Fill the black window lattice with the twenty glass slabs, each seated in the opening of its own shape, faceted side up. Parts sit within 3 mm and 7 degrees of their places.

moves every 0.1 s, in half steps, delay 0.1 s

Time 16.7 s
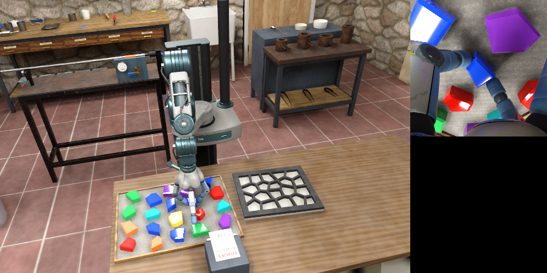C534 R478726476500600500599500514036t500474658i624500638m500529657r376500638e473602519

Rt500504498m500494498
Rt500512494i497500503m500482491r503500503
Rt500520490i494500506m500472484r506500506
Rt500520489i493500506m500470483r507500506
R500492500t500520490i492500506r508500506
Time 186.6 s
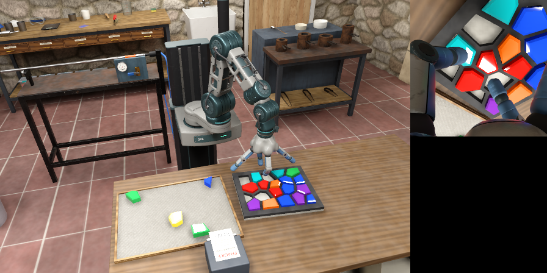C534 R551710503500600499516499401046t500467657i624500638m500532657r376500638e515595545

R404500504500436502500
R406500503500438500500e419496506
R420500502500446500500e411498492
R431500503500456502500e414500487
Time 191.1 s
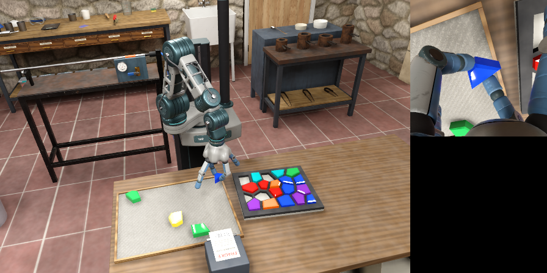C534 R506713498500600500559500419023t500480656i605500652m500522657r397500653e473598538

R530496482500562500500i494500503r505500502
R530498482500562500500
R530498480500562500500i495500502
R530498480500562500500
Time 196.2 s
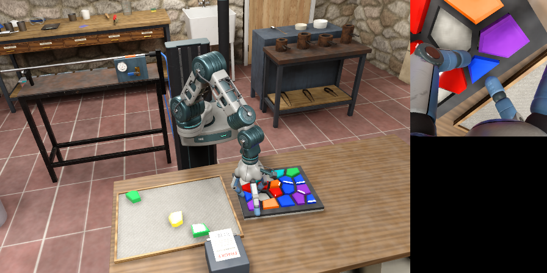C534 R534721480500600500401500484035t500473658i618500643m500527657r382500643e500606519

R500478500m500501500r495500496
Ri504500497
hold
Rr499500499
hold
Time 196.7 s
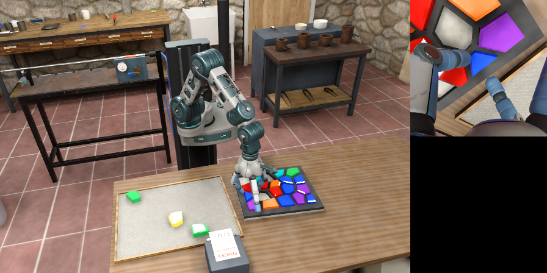C534 R534717480500600500401500484036t500473657i623500639m500528657r376500638e499605521

R496494499500498500500t500488500m500512500
R489482497500492500500t500483500m500517500
R473476490500480500500m500515500
R457478484500466500500
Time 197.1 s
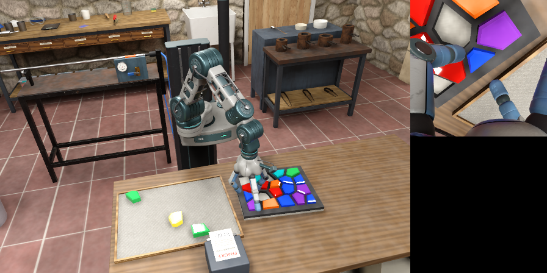C534 R533715479500600500402500480060t500460658i624500638m500539658r376500638e498604522

R441482478500456500500e453498504
R430486475500446500500e447500503
R421490473500440500500
R420496471500438500500
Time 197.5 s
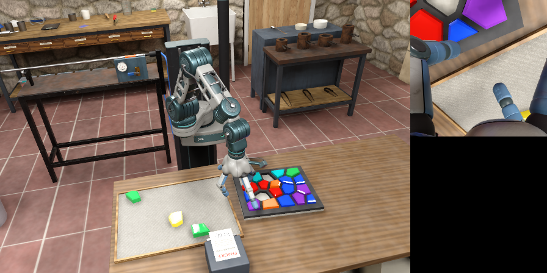C534 R520711475500600500415500448070t500456657i624500638m500544657r376500638e489603523

R420498471500438500500
R418500471500438502500
R416500472500438502500
R418500471500438500500
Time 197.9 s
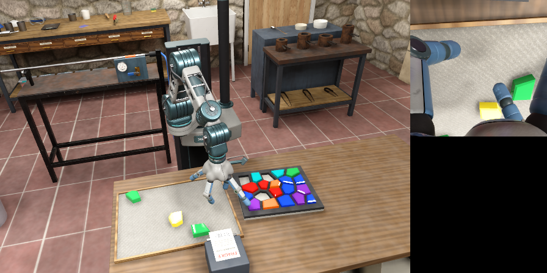C534 R505711469500600500442500419070t500456657i624500638m500544657r376500638e479603522

R420500471500438500500
R418500471500438500500
R420502471500438500500
R420506471500440500500
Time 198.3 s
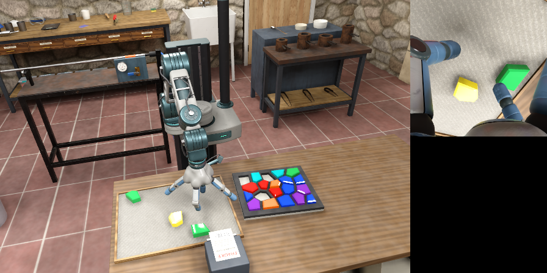C534 R486711463501600500490500401070t500456657i624500638m500544657r376500638e470605520

R425512474498442500500
R434516476499448502500
R445520479499456502500
R455526485500466500500
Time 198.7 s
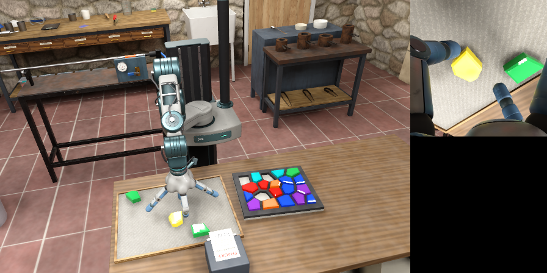C534 R471714457500600500530500405070t500456657i624500638m500544657r376500638e463608517

R468526489500476500500
R482524494498488500500
R495516497498496500500
hold
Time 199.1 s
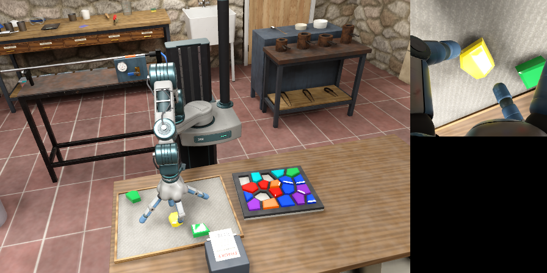C534 R465718455500600500544500410070t500456657i624500638m500544657r376500638e460611514

hold
hold
R500516500t500505500m500495500
R500528500500502500500
R500530500t500505500m500495500
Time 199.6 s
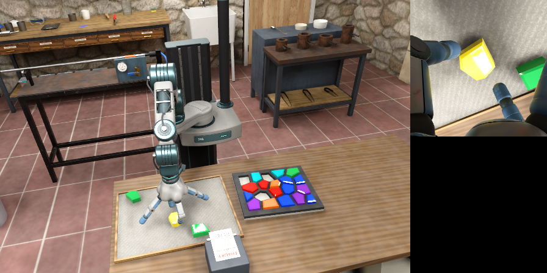C534 R465720455500600500544500410068t500456657i624500638m500544657r376500638e460612513

R500522500t500505500m500495500
R500512502t500505500m500495500
R500504500t500505500m500495500
Rt500505500m500495500
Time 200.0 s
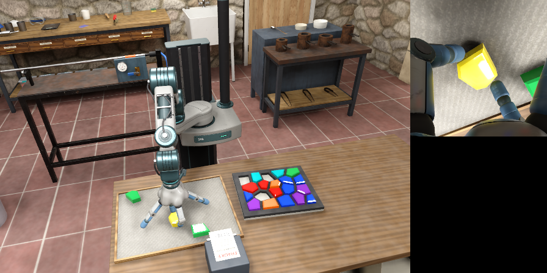C534 R465725455500600500543500410055t500463657i624500638m500537657r376500638e460614511

Rt500505500m500495500
Rt500501500m500499500
Rt500508497i499500501m500488496r503500502
Rt500515493i496500504m500476489r507500506
Rt500521490i493500506m500468484
Ri493500506r507500505
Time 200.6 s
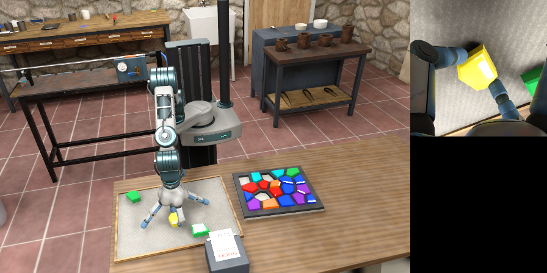C534 R465725455500600500543500410048t500467657i623500639m500534658r377500639e460614511

R500492500i493500506m500468485r507500505
R500480500t500519492i493500505m500468484r507500505e496496509
R511464503500506500500i493500505r507500505e501488518
R527450510500514500500i494500504r507500505
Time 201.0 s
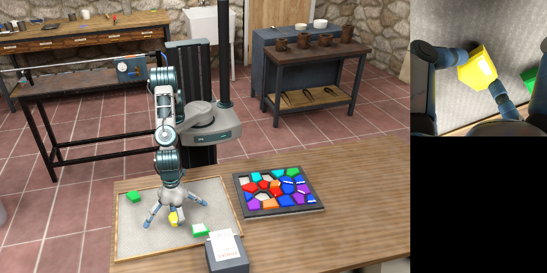C534 R465724455500600500543500410045t500469656i614500646m500533657r387500646e460614511

R556448519500526502500i493500504r507500504
R589456527500540500500i494500504r507500504
R612472533500552500500i494500503r508500504
R621486537502558500500i495500503r507500504
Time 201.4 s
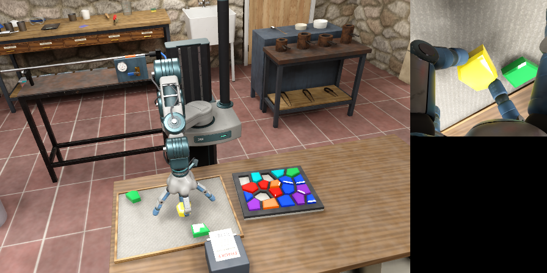C534 R476714458500600499525499403045t500469656i607500651m500533657r395500652e465608517

R625496538502560500500
R625498538502560500500i496500502r504500502
R625498538500560500500
R623500537500560500500e561502505
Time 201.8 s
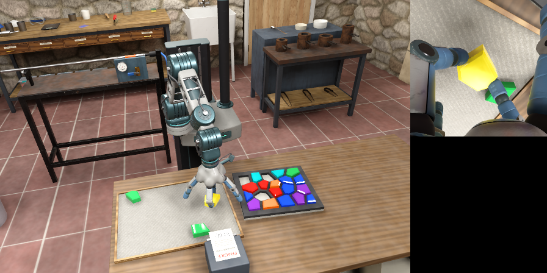C534 R502712466500600500483500402045t500469656i602500654m500533657r401500655e478605520

R623500539500558498500
R621500539500558498500i498500501
R617504536500556498500
R605510533500550500500
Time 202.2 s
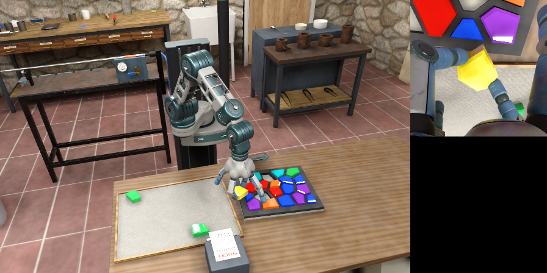C534 R528712474500600500443500418045t500469656i599500655m500533657r403500656e492605521

R585518526502542500500
R563526519500530498500
R538530511500518498500
R514526507
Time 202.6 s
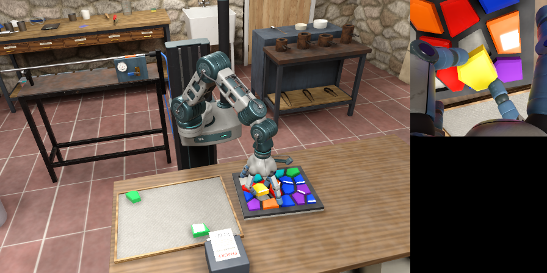C534 R547716480500600500421500439045t500469656i598500656m500533657r403500656e505608520

R502518501
R498508500500500500500
hold
hold
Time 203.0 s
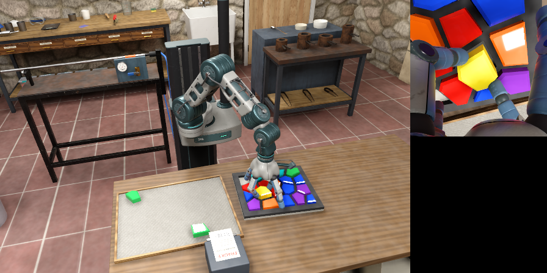C534 R548721481500600500419500442045t500469656i598500656m500533657r403500656e508609519

R500500498
hold
R502502500
R502504500500502500500
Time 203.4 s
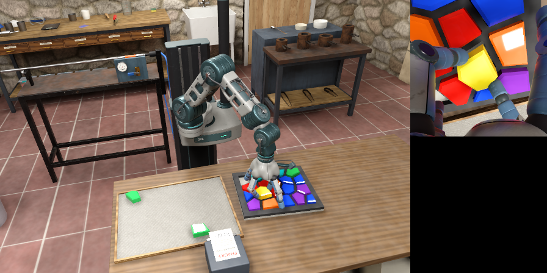C534 R548721481500600500418500442045t500469656i598500656m500533657r403500656e508610519

R500506500
R500506500
R498506500
hold
